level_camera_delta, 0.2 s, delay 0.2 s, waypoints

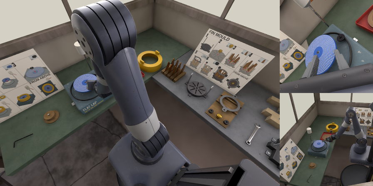R -277 559 465, -54 55 64, 84 40 36, 44. Base. Camera 714, 0 82 57, 100 0 0

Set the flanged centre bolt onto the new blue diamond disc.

R500500516507475464500 B500500500
